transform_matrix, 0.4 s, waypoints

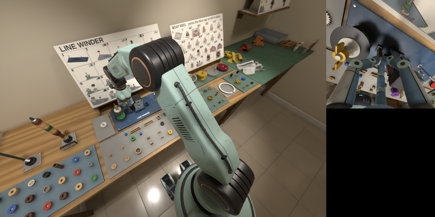R 551 115 93, 0 -2 -100, -2 -100 2, 1, tips 0 -11 146, 7 4 145, -5 4 145. Base. Camera 37 171 669, 50 -32 -80, -53 -85 0
matrix: 1.000 -0.017 0.001 0.551 -0.017 -1.000 -0.017 0.115 0.001 0.017 -1.000 0.093; gripper: 0.001; thumb: 0.000 -0.011 0.146; index: 0.007 0.004 0.145; middle: -0.005 0.004 0.145
base: 0.000 0.000 0.000

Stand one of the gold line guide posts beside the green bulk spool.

matrix: 1.000 -0.018 0.000 0.551 -0.018 -1.000 -0.019 0.115 0.000 0.019 -1.000 0.084; gripper: 0.000; thumb: 0.000 -0.005 0.143; index: 0.001 0.001 0.142; middle: 0.001 0.000 0.141
